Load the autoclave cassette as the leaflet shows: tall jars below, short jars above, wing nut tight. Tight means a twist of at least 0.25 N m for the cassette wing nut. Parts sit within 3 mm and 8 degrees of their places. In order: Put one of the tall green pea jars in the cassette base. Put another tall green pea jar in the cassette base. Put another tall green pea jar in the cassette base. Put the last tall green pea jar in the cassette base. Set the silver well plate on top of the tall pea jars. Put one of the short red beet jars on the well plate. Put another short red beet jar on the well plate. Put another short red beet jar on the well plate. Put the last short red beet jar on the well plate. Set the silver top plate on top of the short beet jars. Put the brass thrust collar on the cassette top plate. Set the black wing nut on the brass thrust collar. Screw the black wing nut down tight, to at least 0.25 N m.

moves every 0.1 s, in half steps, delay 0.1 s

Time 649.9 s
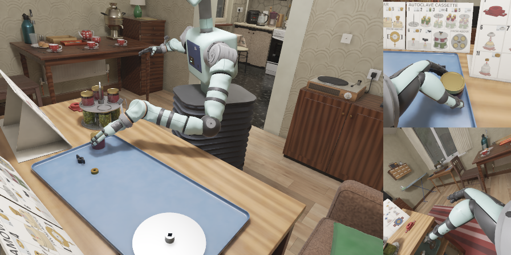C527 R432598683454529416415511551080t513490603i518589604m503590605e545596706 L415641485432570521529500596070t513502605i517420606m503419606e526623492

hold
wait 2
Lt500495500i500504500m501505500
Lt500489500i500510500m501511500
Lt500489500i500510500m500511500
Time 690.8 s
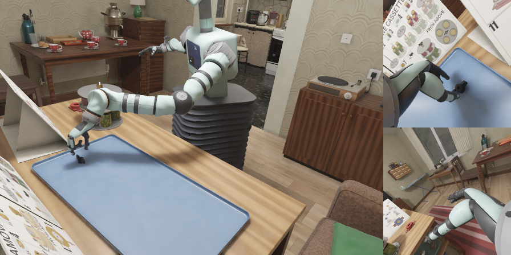C527 R432598683454529416415511551080t513490603i518589604m503590605e545596706 L407639458500600501563499578023t513486605i513435606m505464562e496597484

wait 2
L500502502
hold
L500502502
hold
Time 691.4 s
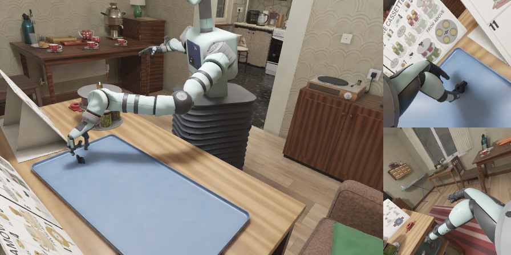C527 R432598683454529416415511551080t513490603i518589604m503590605e545596706 L406639458500600500563500578023t513486605i513435606m505464562e496597484

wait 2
Lt500503500i500497500m500500503
Lt500510501i501488501m499498518
Lt500519500i504482500m498480535
Lt500521498i505482499m498453538
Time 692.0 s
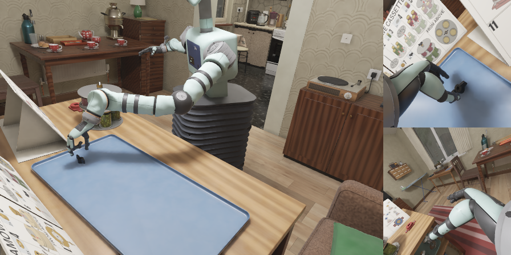C527 R432598683454529416415511551080t513490603i518589604m503590605e545596706 L406639458500600500563500578032t513491606i513428607m505464573e496597484

Lt500516497i504486497m499454525
Li502492498m500468510
Lm500483500
hold
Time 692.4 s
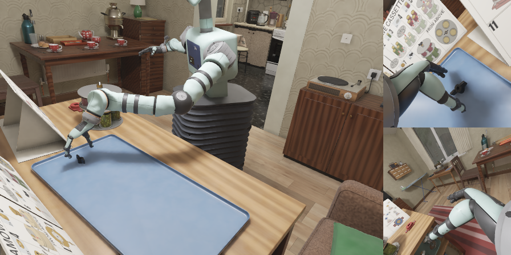C527 R432598683454529416415511551080t513490603i518589604m503590605e545596706 L406639458500600500563500578081t513509603i518413605m503417606e496597484

Lm500495499
hold
Lt500496501i500501500m500502500
L502504500t500488501i500507501m500508500
L502508500t500483501i500512501m500512500
